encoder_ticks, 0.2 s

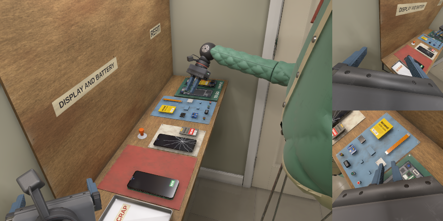R joints -6 37 20 88 76 -89 97, 587 -629 44, 26 58 -77, 91 -41 0, 21. L joints -17 9 13 140 56 -68 136, 534 234 283, 71 -59 -38, -67 -73 -13, 110. Torso joints 931. Base. Camera 192 428 665, 38 -75 -55, -91 -42 -6
1978,2464,2277,3044,2911,1040,3153,21,1852,2155,2199,3640,2686,1272,3597,110,931,0,0,2048

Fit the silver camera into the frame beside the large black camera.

1930,2430,2318,3106,2879,1089,3245,21,1853,2155,2198,3640,2685,1272,3597,110,931,0,0,2048
